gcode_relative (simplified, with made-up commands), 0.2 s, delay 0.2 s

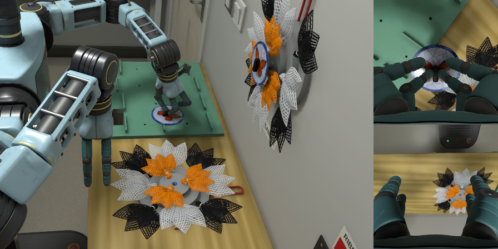R 249 -263 301, 0 0 -100, 0 100 0, 112, tips 19 -66 131, 19 66 131, -19 66 131, -19 -66 131. L 480 135 133, 19 15 -97, 60 -80 -1, 28, tips 19 22 109, 19 -22 109, -19 -11 130, -19 11 130. Base. Camera 262 -923 926, 20 76 -62, 98 -16 11

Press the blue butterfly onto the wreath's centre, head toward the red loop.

T1 G91 G1 X0.0 Y-0.3 Z-0.1
T2 G91 G1 X-0.2 Y-54.3 Z-0.2 A-0.1 B0.2 C-8.2 S27.4
